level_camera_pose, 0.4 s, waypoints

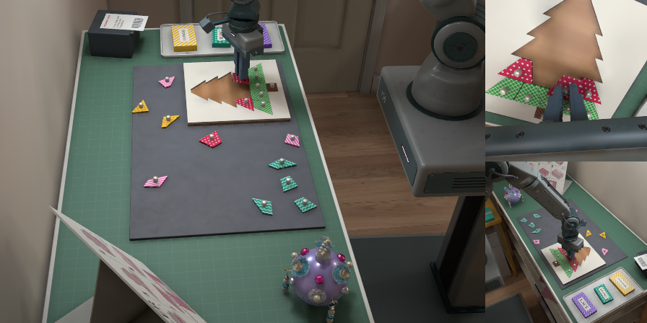R 21 869 1277, 0 100 0, -50 0 87, 9. Camera 924, 2 67 74, 100 -3 0
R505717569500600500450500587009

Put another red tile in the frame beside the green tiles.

R505721569500600500450500587006
